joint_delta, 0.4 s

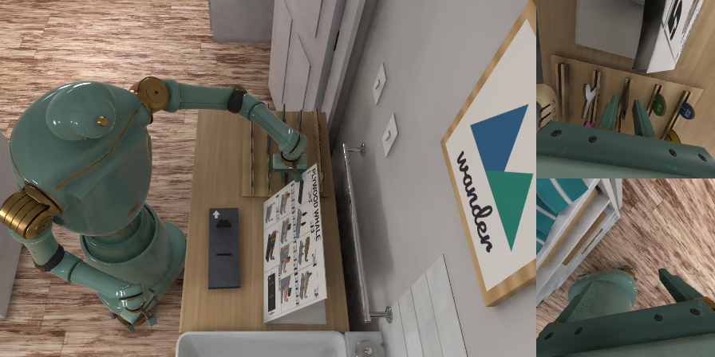R joints -4 5 -8 107 39 -112 45, 320 -221 610, 0 0 -100, 0 -100 0, 110. L joints 57 52 -40 90 110 -128 12, 524 386 863, 0 0 -100, -85 -53 0, 26. Torso joints 270. Base. Camera 842 -410 2200, -24 48 -85, 85 52 5

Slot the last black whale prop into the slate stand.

L498503504503498505497474 B500500500
